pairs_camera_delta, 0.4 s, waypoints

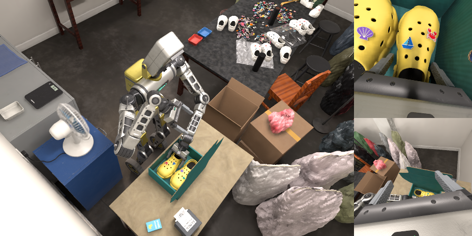R 52 20 1163, 74 52 44, -22 80 -56, 110. L -18 294 1653, -42 78 46, -76 -58 30, 97. Base. Camera 1576, 9 -55 -83

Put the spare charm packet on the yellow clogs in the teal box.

R: position x=-96 y=+125 z=+6 rotation rx=+0.9 ry=+1.2 rz=+6.3 | L: position x=+26 y=-80 z=-97 rotation rx=-0.5 ry=-1.2 rz=-1.2 | base forward=+0 left=+0 turn_left=+0.0
